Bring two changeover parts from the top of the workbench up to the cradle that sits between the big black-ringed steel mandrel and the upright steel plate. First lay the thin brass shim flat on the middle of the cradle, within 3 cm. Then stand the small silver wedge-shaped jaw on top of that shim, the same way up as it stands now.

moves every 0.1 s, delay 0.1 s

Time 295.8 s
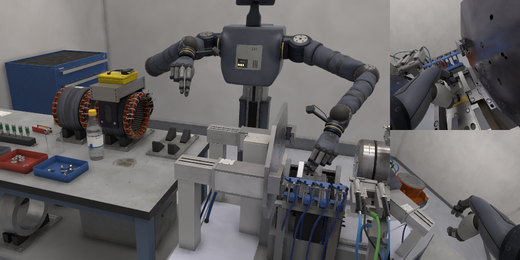C521 R490578552494589456488455412033t515523624i524570626m506571626r490541566l479539559e454577657 L595640527461592494532520592014t515467624i524439625m506439625r490458556l478458551e671579612

L500507500e498501499
hold
L500499501
Li499508497r500499500
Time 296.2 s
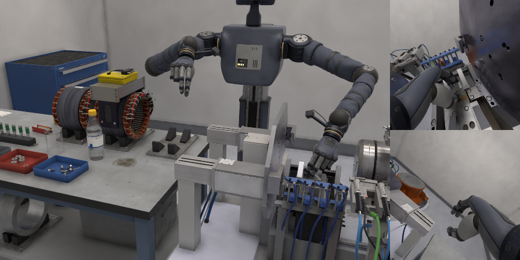C521 R490578552494589456488455412033t515523624i524570626m506571626r490541566l479539559e454577657 L595643527461592493532520592014t515467624i524439625m506439625r490458556l478458551e670580612

hold
L500500500
L500502500
L500504500
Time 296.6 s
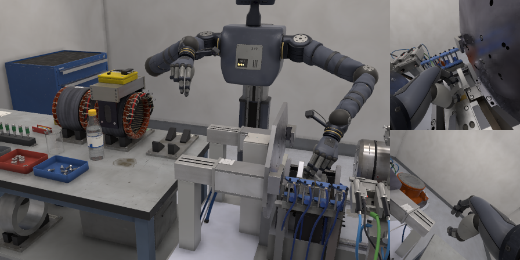C521 R490578552494589456488455412033t515523624i524570626m506571626r490541566l479539559e454577657 L595643527461592493532520592013t514467624i524439625m506439625r490457556l478458551e670580612

L500505501
L500505501
L501504500
L501504500
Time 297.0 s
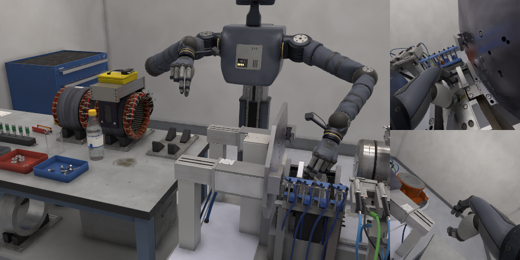C521 R490578552494589456488455412033t515523624i524570626m506571626r490541566l479539559e454577657 L595645527461592493532520592013t514467624i524439625m506439625r490457556l478458551e670581612

L500505501
L500505501
L500505500
L500505500t503485496m500506498
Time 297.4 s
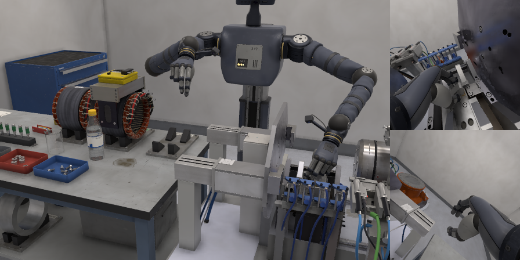C521 R490578552494589456488455412033t515523624i524570626m506571626r490541566l479539559e454577657 L596648527461592493532520592013t514467624i524439625m506439625r490457556l478458551e669582612

L500499500
hold
hold
hold
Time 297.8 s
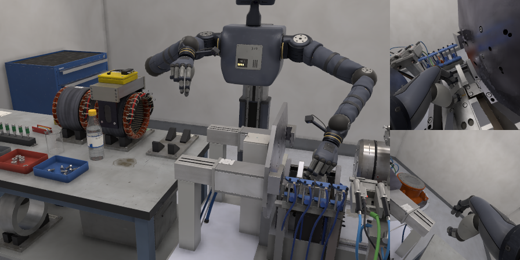C521 R490578552494589456488455412033t515523624i524570626m506571626r490541566l479539559e454577657 L596648527461592493532520593014t515467624i524439625m506439625r490457556l478458551e669582612

L500500501
hold
Lt502486495
Lt501493498i499504499m500503499
Lt500501500i500499500m500499500
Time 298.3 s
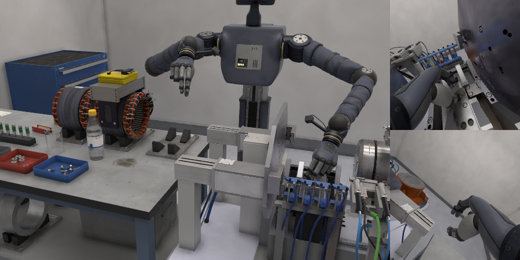C521 R490578552494589456488455412033t515523624i524570626m506571626r490541566l479539559e454577657 L596647527461592493532520592014t515467624i524439625m506439625r490457556l478458551e669582612

Lt500502500i500498500m500498500
Lt500503500i500497500m500497500
Lt500504500i500497500m500497500
Lt500506500i500494500m500494500r500501502l500501502
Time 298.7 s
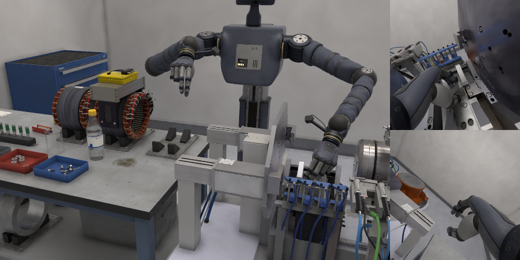C521 R490578552494589456488455412033t515523624i524570626m506571626r490541566l479539559e454577657 L596648527462592493532520592018t515470624i524436625m506437625r490457556l478458551e669582612

Lt500505500i500496500r500503504l501502503
Li500497500r500502506l501502505
Lr500501503l500500504
Lt500501500m500499500r500500502l500500502
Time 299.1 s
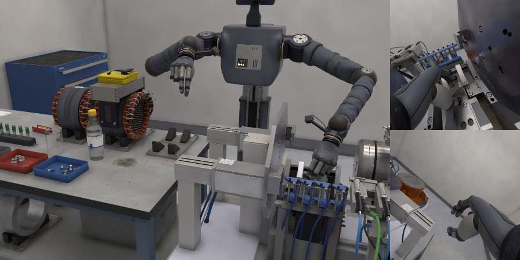C521 R490578552494589455488455412033t515523624i524570626m506571626r490541566l479539559e454577657 L596648527462592493532520592029t515475624i524431625m506431625r490460560l478460554e669582612

L500497500r500500502l500500502
L500492500
L500485500r500500502
L500478501r500500502l501500502
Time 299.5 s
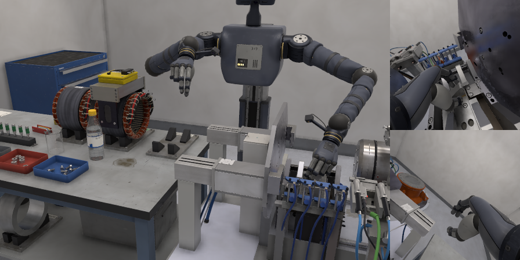C521 R490578552494589456488455412033t515523624i524570626m506571626r490541566l479539559e454577657 L596646527461592493532520592031t515476624i524431625m506430625r490460563l478460558e670581612

L500469501499500500500r500500502
L500461502499500499500r500500502
L500457504498500498500
L500456506497500497500
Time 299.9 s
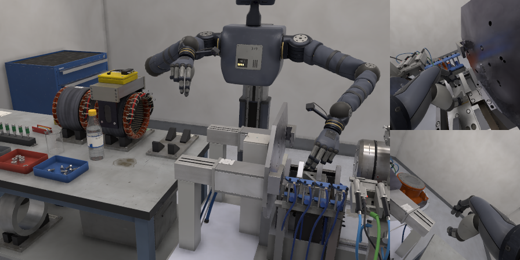C521 R490578552494589456488455412033t515523624i524570626m506571626r490541566l479539559e454577657 L596634527462592492532521592031t515476624i524431625m506430625r490460565l479460559e673577613

L500456509495499496500
L500456511493498494500
L501459513493498493500
L501463512493499494500e508486506
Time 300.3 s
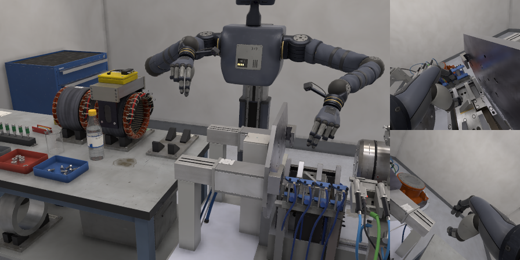C521 R490578552494589456488455412033t515523624i524570626m506571626r490541566l479539559e454577657 L596615531468594485532526591031t515476624i524431625m506430625r490460566l479460560e677571616

L500471510494499495500
L500479507495499496500
L500487504
L500495502499500499500
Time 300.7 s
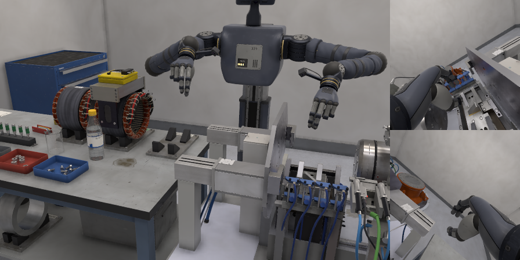C521 R490578552494589455488455412033t515523624i524570626m506571626r490541566l479539559e454577657 L596601535476594475533532589031t515476624i524431625m506430625r490460566l479460560e680567618

hold
hold
L500500500
hold
